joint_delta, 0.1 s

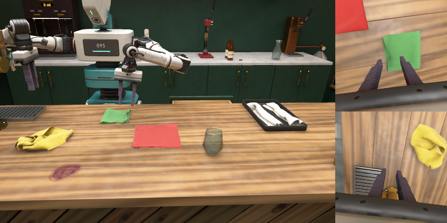R joints 105 37 -86 81 100 -105 -48, 516 -219 1112, 0 0 -100, 100 7 0, 29. L joints 72 47 -61 113 87 -101 67, 421 181 1002, 1 -13 -99, 7 -99 13, 50. Torso joints 400. Base. Camera 1569 420 1463, -91 -2 -40, -3 100 1

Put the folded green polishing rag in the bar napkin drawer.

R500501500500500500500500 L529440462480488492538496 B500500500
